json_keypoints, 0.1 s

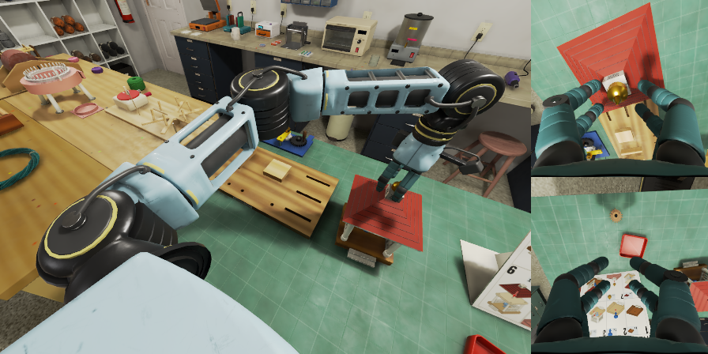R 379 -369 320, 0 0 -100, -17 99 0, 26, tips 19 -22 131, 19 21 131, -19 22 131, -19 -21 131. L 537 44 231, 0 0 -100, -100 9 0, 46, tips 19 31 131, 19 -31 131, -19 -30 131, -19 30 131. Base. Camera 112 52 590, 49 46 -74, 68 -73 0
{"right": {"points": [379.0, -369.4, 439.6, 382.8, -391.8, 319.5, 375.1, -346.2, 319.7], "thumb": [18.7, -21.5, 131.4], "index": [18.6, 21.0, 130.6], "middle": [-18.6, 21.5, 131.3], "ring": [-18.6, -21.1, 130.9]}, "left": {"points": [537.1, 44.6, 350.8, 504.1, 47.0, 230.8, 569.9, 41.4, 230.8], "thumb": [18.9, 30.8, 130.7], "index": [18.6, -31.5, 131.1], "middle": [-18.6, -30.5, 130.6], "ring": [-18.6, 30.5, 130.8]}, "base": [0.0, 0.0, 0.000]}

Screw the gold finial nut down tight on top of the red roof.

{"right": {"points": [379.2, -369.6, 439.5, 382.8, -391.8, 319.4, 375.1, -346.4, 319.6], "index": [18.6, 20.7, 130.5], "middle": [-18.6, 21.4, 131.4], "ring": [-18.6, -21.4, 130.9]}, "left": {"points": [537.8, 41.3, 350.2, 505.4, 47.8, 230.3, 569.7, 34.2, 230.2], "thumb": [18.8, 31.3, 131.5], "index": [18.6, -31.1, 131.1], "ring": [-18.6, 31.1, 130.8]}}
